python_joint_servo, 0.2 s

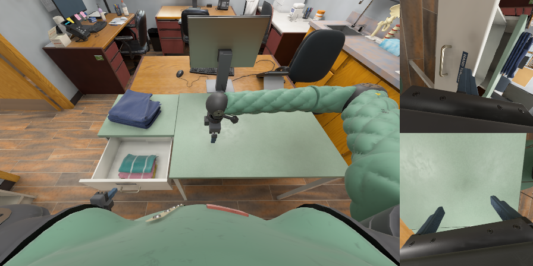R joints 75 41 -93 133 64 -88 2, 537 -63 963, 14 0 -99, -99 -1 -14, 108. L joints 41 89 -124 137 -53 -61 33, 287 446 776, 77 0 -63, 63 1 77, 0. Torso joints 766. Base. Head 0 54. Camera 132 4 1515, 58 0 -82, 0 -100 0
right.servo_j([1.306, 0.708, -1.631, 2.315, 1.117, -1.539, 0.043])
right.gripper.move(0.108)
left.servo_j([0.718, 1.560, -2.168, 2.383, -0.918, -1.069, 0.579])
left.gripper.move(0.000)
torso.move(0.766)
base.move(0.000, 0.000, 0.000)
head.move(-0.002, 0.949)

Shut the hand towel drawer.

right.servo_j([1.322, 0.812, -1.636, 2.346, 1.128, -1.511, -0.024])
left.servo_j([0.697, 1.498, -2.180, 2.341, -0.969, -1.144, 0.614])
